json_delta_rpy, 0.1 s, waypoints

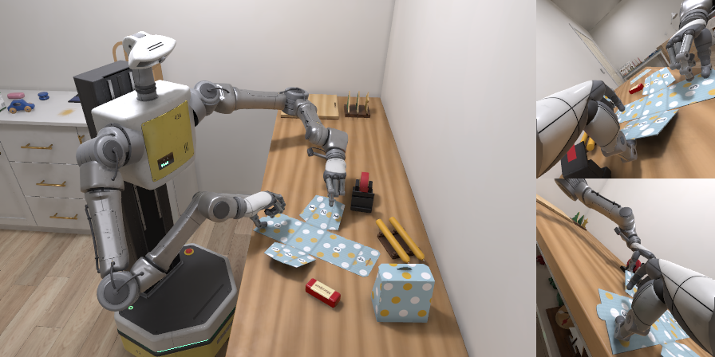R 510 11 847, 26 43 -87, 45 74 50, 37, tips 13 15 127, 16 88 129, 7 47 80, -11 44 71. L 654 133 874, 21 -45 -87, -37 79 -50, 38, tips 13 -14 128, 16 -88 129, 7 -47 80, -11 -44 72. Base. Camera 994 -846 1643, -42 72 -55, 87 50 -1

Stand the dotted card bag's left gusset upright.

{"right": {"position": {"x": 0.5, "y": 0.7, "z": -2.4}, "rotation": {"roll": 0.0, "pitch": 0.3, "yaw": 0.3}, "grip": 0.38, "thumb": {"thumb_x": -0.9, "thumb_y": -2.5, "thumb_z": 0.9}, "middle": {"middle_x": 0.0, "middle_y": 0.0, "middle_z": 0.1}, "ring": {"ring_x": 0.0, "ring_y": 0.0, "ring_z": -0.3}}, "left": {"position": {"x": -2.0, "y": -47.2, "z": 50.7}, "rotation": {"roll": 0.1, "pitch": 0.0, "yaw": 0.2}, "grip": 0.37, "thumb": {"thumb_x": 0.3, "thumb_y": -0.5, "thumb_z": -0.5}, "index": {"index_x": 0.0, "index_y": -0.2, "index_z": 0.0}, "middle": {"middle_x": 0.0, "middle_y": 0.0, "middle_z": 0.1}, "ring": {"ring_x": 0.0, "ring_y": 0.0, "ring_z": 0.1}}, "base": {"forward": -0.4, "left": 0.7, "turn_left": 0.0}}
